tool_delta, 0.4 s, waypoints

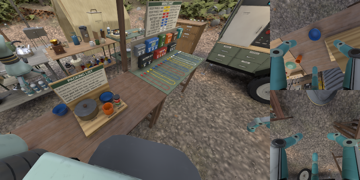R 465 327 110, 0 100 0, -13 0 99, 77, tips 0 -47 147, 41 24 146, -40 23 146. L -608 369 411, 0 100 -1, 60 1 80, 113, tips 0 65 146, 56 -32 146, -56 -32 146. Base. Head 13 45. Camera 673, 0 71 70, 100 0 0

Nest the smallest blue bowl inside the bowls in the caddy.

R500500500500500500501t500500500i501500500m500500500 L501496677499500461500t500500500i500500500m500500500 B500500500 E499500
